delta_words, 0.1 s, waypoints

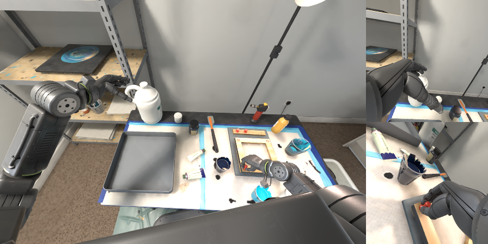R 321 691 241, 0 100 1, -53 -1 85, 4, tips 13 31 103, 20 46 105, 5 50 105, -9 36 47, -18 36 42. L -194 316 389, 72 63 30, 29 11 -95, 81, tips 13 10 103, 18 -89 104, 3 -89 105, -11 -90 102, -24 -88 86. Base. Head -10 53. Camera 755, 0 79 61, 100 0 0

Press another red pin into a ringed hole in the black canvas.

R right 1 down 12 near 2 tipaway 0 close 4t501505499i499497498m500494498r501499501l501499501 L right 1 away 2 tipaway 0 B500501500 E503501
